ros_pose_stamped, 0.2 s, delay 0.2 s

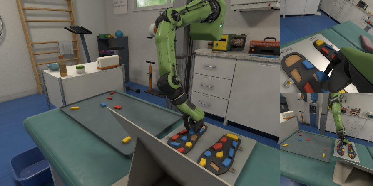R 215 -610 57, -6 11 -99, 99 15 -4, 7, tips 16 32 124, 16 65 125, 7 45 63, -10 43 56. Base. Camera 410 -1212 452, -57 74 -36, 80 60 -2
pose: {position: {x: 0.2151, y: -0.6096, z: 0.0570}, orientation: {x: -0.651, y: -0.757, z: -0.022, w: 0.056}}
gripper: {position: 0.0074}
thumb: {thumb_x: 0.0163, thumb_y: 0.0324, thumb_z: 0.1242}
index: {index_x: 0.0155, index_y: 0.0648, index_z: 0.1248}
middle: {middle_x: 0.0066, middle_y: 0.0448, middle_z: 0.0626}
ring: {ring_x: -0.0099, ring_y: 0.0435, ring_z: 0.0555}
base: {forward: 0.0000, left: 0.0000, turn_left: 0.000}

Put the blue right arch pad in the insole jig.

pose: {position: {x: 0.2237, y: -0.6051, z: 0.0395}, orientation: {x: -0.642, y: -0.767, z: 0.003, w: 0.006}}
gripper: {position: 0.0000}
thumb: {thumb_x: 0.0153, thumb_y: 0.0424, thumb_z: 0.1212}
index: {index_x: 0.0167, index_y: 0.0552, index_z: 0.1223}
middle: {middle_x: 0.0066, middle_y: 0.0448, middle_z: 0.0625}
ring: {ring_x: -0.0099, ring_y: 0.0436, ring_z: 0.0556}
